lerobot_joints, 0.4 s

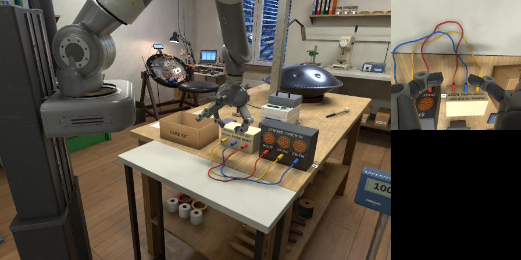R joints 14 41 38 118 -46 40 -90, 501 159 163, -3 6 -100, -61 79 7, 45, tips 0 -36 158, 30 125 157, 0 33 160, -30 124 157. Torso joints 940. Base. Camera 172 -726 522, 20 91 -36, 98 -22 0
{"j1.pos": 14.2, "j2.pos": 40.5, "j3.pos": 37.5, "j4.pos": 117.7, "j5.pos": -46.5, "j6.pos": 39.6, "j7.pos": -90.4, "grip.pos": 30, "thumb_x.pos": 0.0, "thumb_y.pos": -35.6, "thumb_z.pos": 158.3, "index_x.pos": 30.3, "index_y.pos": 124.9, "index_z.pos": 156.7, "middle_x.pos": 0.0, "middle_y.pos": 32.9, "middle_z.pos": 160.2, "ring_x.pos": -30.3, "ring_y.pos": 124.2, "ring_z.pos": 157.5, "t1.pos": 940.3, "forward.pos": 0.0, "left.pos": 0.0, "turn_left.pos": 0.0}

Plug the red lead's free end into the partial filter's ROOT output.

{"j1.pos": 13.1, "j2.pos": 39.6, "j3.pos": 37.0, "j4.pos": 118.0, "j5.pos": -46.9, "j6.pos": 40.7, "j7.pos": -89.6, "grip.pos": 30, "thumb_x.pos": 0.0, "thumb_y.pos": -36.1, "thumb_z.pos": 158.8, "index_x.pos": 30.3, "index_y.pos": 125.6, "index_z.pos": 156.4, "middle_x.pos": 0.0, "middle_y.pos": 32.8, "middle_z.pos": 160.0, "ring_x.pos": -30.3, "ring_y.pos": 123.8, "ring_z.pos": 158.0, "t1.pos": 940.3, "forward.pos": 0.2, "left.pos": 0.0, "turn_left.pos": 0.0}
